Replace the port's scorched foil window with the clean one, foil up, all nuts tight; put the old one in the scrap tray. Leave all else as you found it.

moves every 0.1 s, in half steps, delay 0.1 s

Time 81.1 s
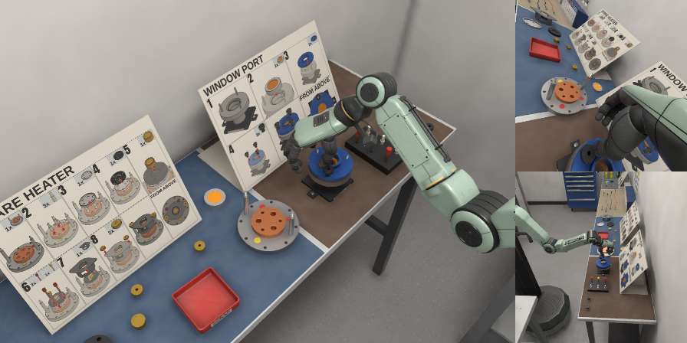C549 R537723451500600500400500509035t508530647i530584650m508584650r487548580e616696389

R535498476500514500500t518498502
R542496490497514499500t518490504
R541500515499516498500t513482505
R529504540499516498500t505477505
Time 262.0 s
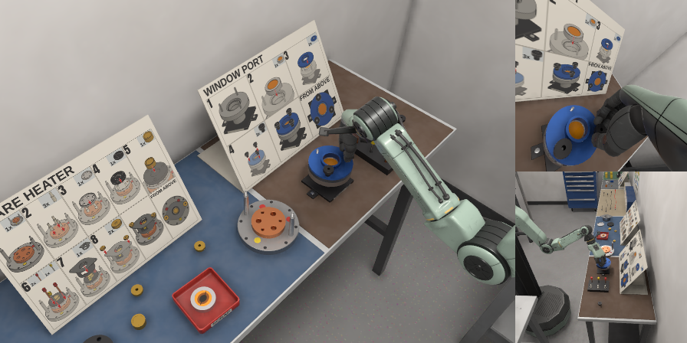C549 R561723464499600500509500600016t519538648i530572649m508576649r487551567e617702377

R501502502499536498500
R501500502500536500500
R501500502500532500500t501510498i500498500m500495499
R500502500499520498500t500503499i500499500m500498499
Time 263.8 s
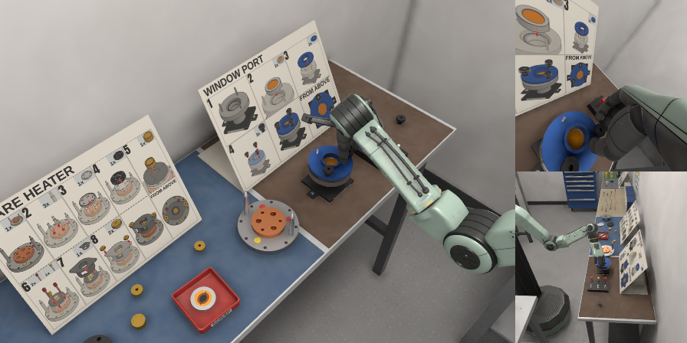C549 R561723464500600500544500590036t519529648i531583650m508584650r487548579e610698380

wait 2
R494498522
R492496545
R500496550
R514500542t500502500
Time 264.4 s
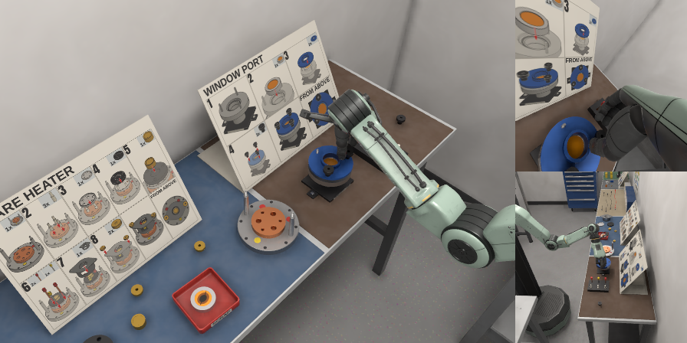C549 R560722468501600500544500590037t520527648i531583650m509584650r487548579e608695383

R531500526
R543500507t498504500
R542500486t495503500
R533500466t492499500
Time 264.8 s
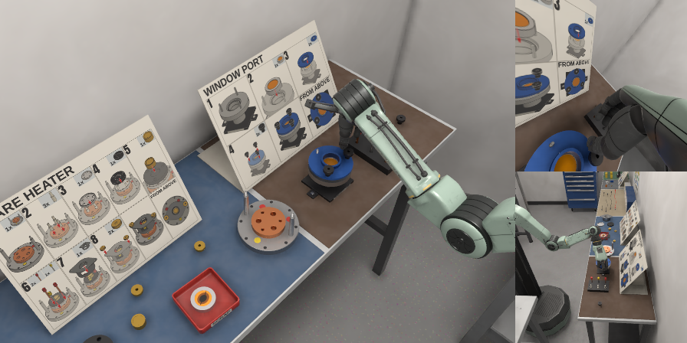C549 R565722475500600500545500589034t525531648i531583650m509584650r487548579e610695386

R509502457t492496501
R486504458t494493501
R466504471t498492501
R456502489t502492501
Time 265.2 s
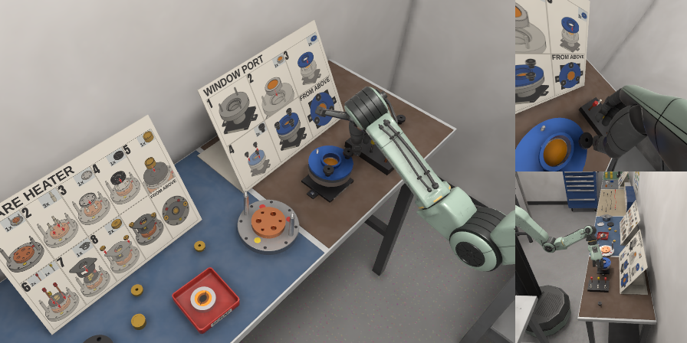C549 R568722468500600500545500589031t515534648i531583650m509584650r487548579e613699381

R459500511t505494501
R472500530t507498501
R493498538t505501500
R514500537t504503500
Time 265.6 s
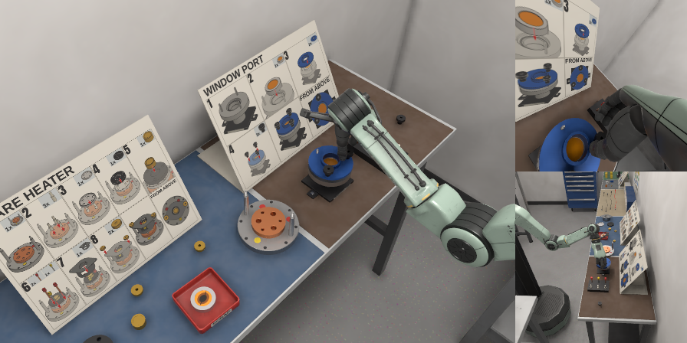C549 R560723469501600500544500590041t517523649i531583650m509584650r487548579e608695384

R533500525501500502500t502505499
R543500507t500506499
R541500484t496505499
R534500468t490504499
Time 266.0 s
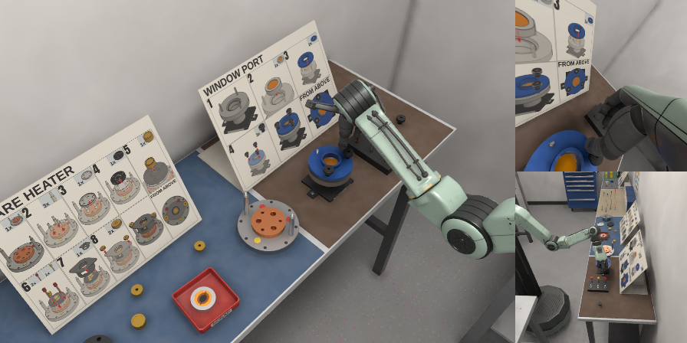C549 R565722475500600500545500589038t529526649i531583650m509584650r487548579e610695386

R514500457t488498500
R489504455t490492501
R466504467t494489502
R452502486t499488502
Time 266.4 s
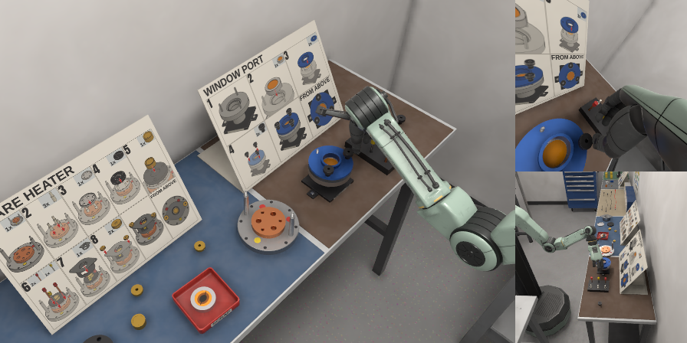C549 R568722468500600500545500589027t516537647i531583650m509584650r487548579e613699381

R457502512t504492502
R472500530t505497501
R497500538t505500500
R518500536t504502500
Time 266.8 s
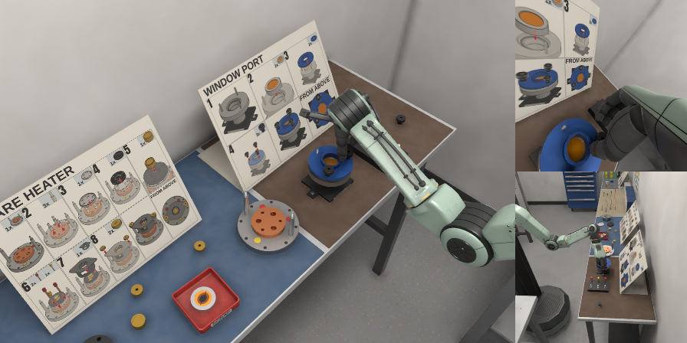C549 R560723469500600500545500590041t516523649i531583650m509584650r487548579e608695384

R533498525t502505500
R543500507t499508499
R542502486t496507499
R536502469t490508499
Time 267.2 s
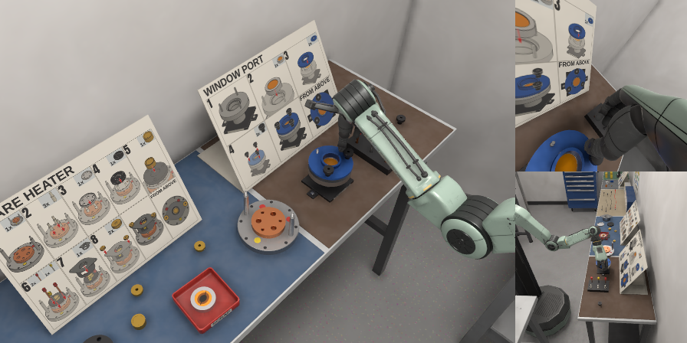C549 R564722474499600500545500589041t529523650i531583650m509584650r487548579e610695386

R520502456t487502500
R494502452t486494501
R469504465t491488501
R452504484t495486502
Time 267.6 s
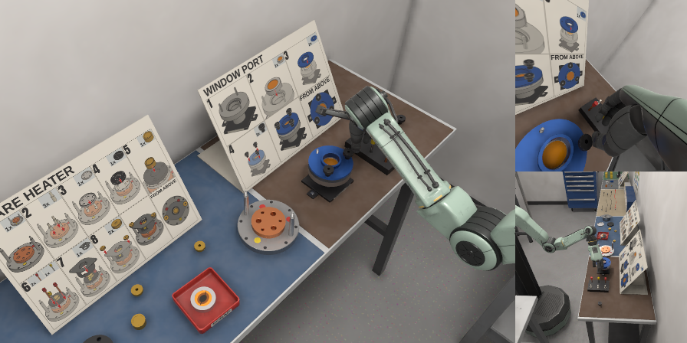C549 R569722468500600500545500589024t518540647i531583650m509584650r487548579e613699381

R454504509t501488502
R470502531t506493501
R495500539t506499500
R516498537t506502500
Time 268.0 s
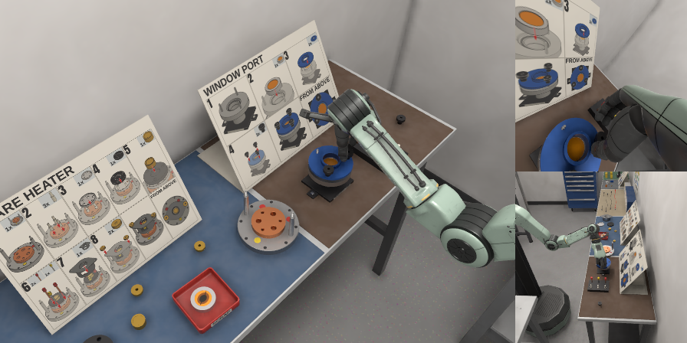C549 R560723469500600500545500590042t513522649i531583650m509584650r487548579e608695384

R533498525t504506500
R543500509t501509499
R543502488t496509499
R536502469t490510499
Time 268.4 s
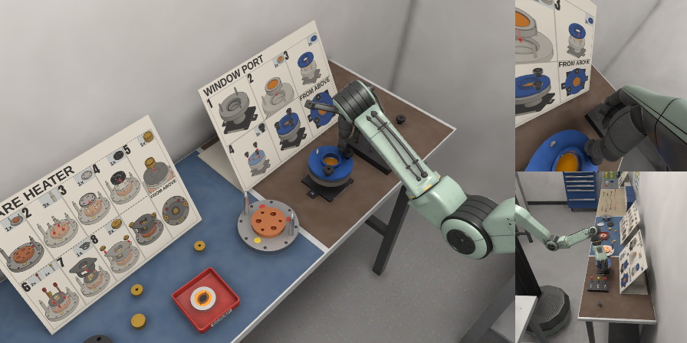C549 R564723474499600500545500589043t528521649i531583650m509584650r487548579e610695386

R523502457t488509499
R506502454t481505500
R487502455t477499501
R474502461t473493502
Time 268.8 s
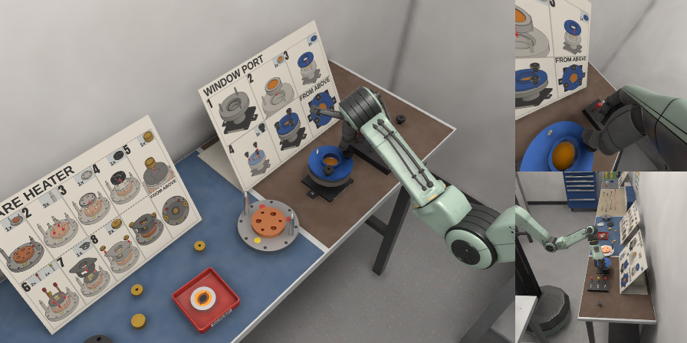C549 R565723469499600501546500589027t541538646i531583650m509584650r487548579e612698382

R481502471t472487502
R496502486t472493498
Rt495497500
Rt507499501
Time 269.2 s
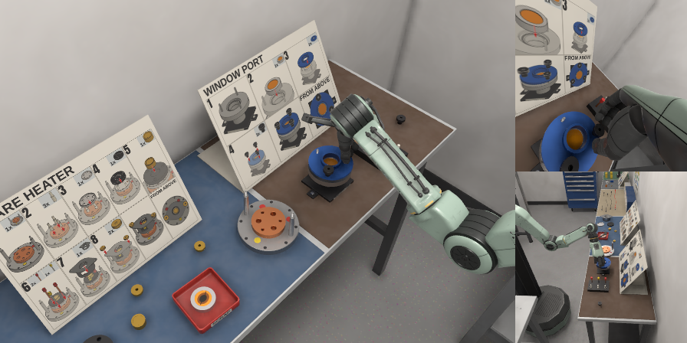C549 R561722464500600500545500589035t510529648i531583650m509584650r487548579e610698380

Rt512500502
Rt508501501
hold
R501498497
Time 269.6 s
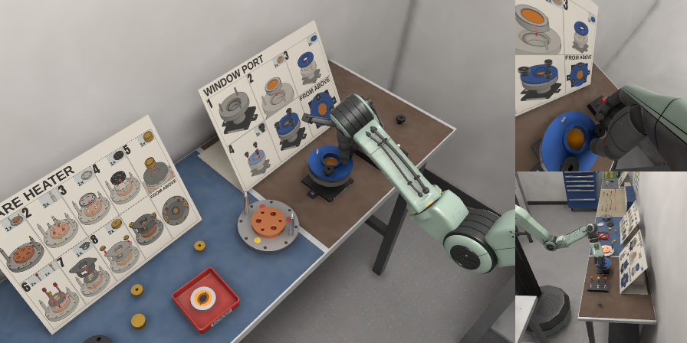C549 R561723464500600500545500589036t518528649i531583650m509584650r487548579e610698380

hold
R500500500
hold
R503500501
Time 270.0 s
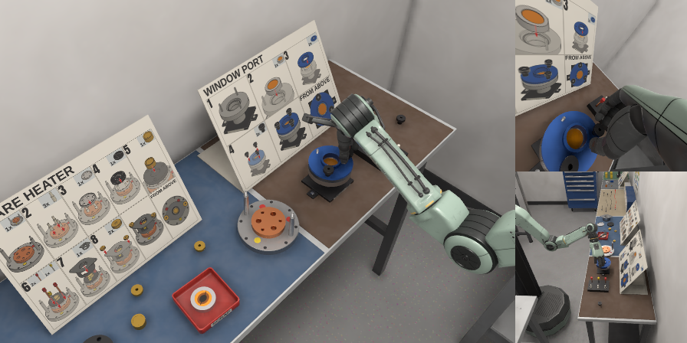C549 R561723464500600500545500590035t519529649i531583650m509584650r487548579e610698380

hold
hold
hold
hold
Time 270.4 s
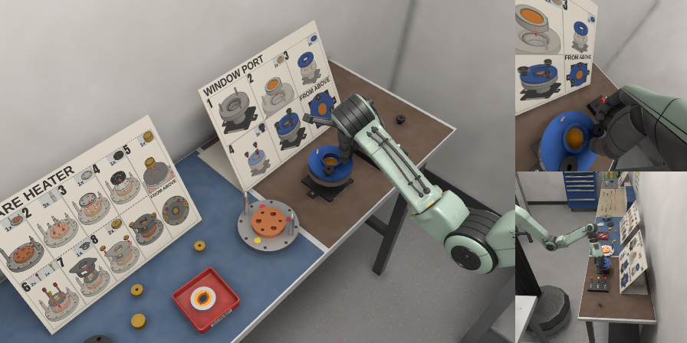C549 R562723464500600500545500590035t519529649i531583650m509584650r487548579e610698380

R493498523
R489496544
R498498551
R515500544
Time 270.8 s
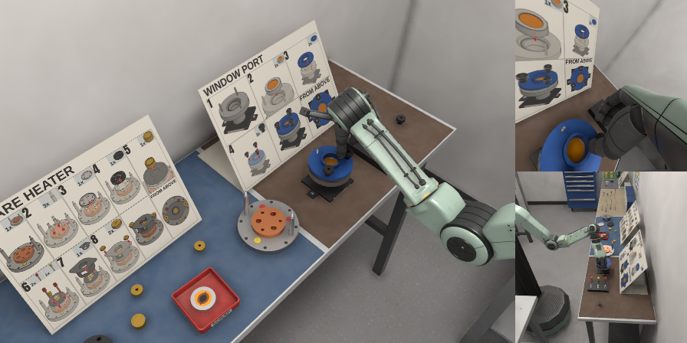C549 R560722468500600500545500590038t519527649i531583650m509584650r487548579e608695383

R534500527t499504499
R544500507t498505498
R541500484
R531500467t491500499
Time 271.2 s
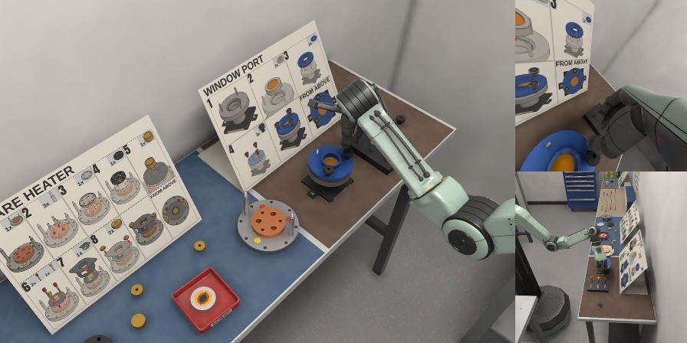C549 R566722474500600500545500589032t525532648i531583650m509584650r487548579e610695386

R509502457t493496500
R485504456t494493501
R467502471t498492502
R457502491t501493502
